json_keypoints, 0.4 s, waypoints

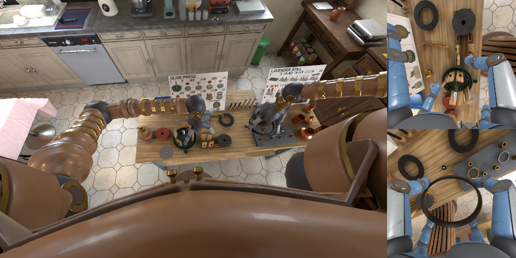R 421 -463 1022, 0 0 -100, -96 -27 0, 140, tips 0 -79 180, 79 0 179, 0 80 179, -80 0 179. L 446 -101 1012, 12 -18 -98, -77 -63 2, 94, tips 0 57 179, 144 0 160, 0 -57 179, -146 0 157. Base. Camera 97 -11 1742, 42 -4 -91, -11 -99 0
{"right": {"points": [421.2, -463.4, 1141.6, 498.3, -441.7, 1021.6, 344.1, -484.8, 1021.6], "thumb": [0.0, -79.3, 179.7], "index": [79.5, 0.3, 178.8], "middle": [0.2, 80.4, 179.0], "ring": [-80.0, -0.1, 179.0]}, "left": {"points": [432.4, -79.8, 1129.2, 402.2, -136.9, 1013.1, 490.2, -64.9, 1010.6], "thumb": [0.0, 56.7, 179.0], "index": [143.8, 0.0, 159.6], "middle": [0.0, -56.7, 179.0], "ring": [-146.3, 0.1, 157.3]}, "base": [0.0, 0.0, 0.000]}

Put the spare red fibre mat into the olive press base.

{"right": {"points": [421.3, -463.1, 1142.4, 491.2, -443.6, 1022.3, 351.3, -482.8, 1022.4], "thumb": [-1.0, -61.3, 179.2], "index": [46.5, 3.4, 174.8], "middle": [-1.8, 43.5, 175.1], "ring": [-42.1, 4.8, 173.9]}, "left": {"points": [472.7, 50.7, 1157.4, 439.1, -1.1, 1039.6, 522.6, 77.7, 1037.1], "thumb": [0.0, 57.4, 179.2], "index": [147.0, 0.0, 156.4], "middle": [0.5, -56.4, 179.3], "ring": [-147.0, 0.1, 157.1]}, "base": [0.1, 0.0, 0.000]}
